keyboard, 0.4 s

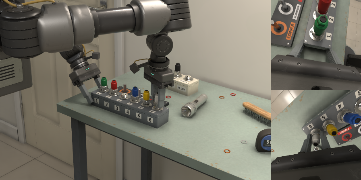R 80 649 1374, 0 100 0, -51 0 86, 27. L -137 703 1532, 49 79 -38, -61 0 -79, 70. Base. Camera 723, 0 40 92, 100 -1 0

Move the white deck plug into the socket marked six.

R> e51 x27 L> x10
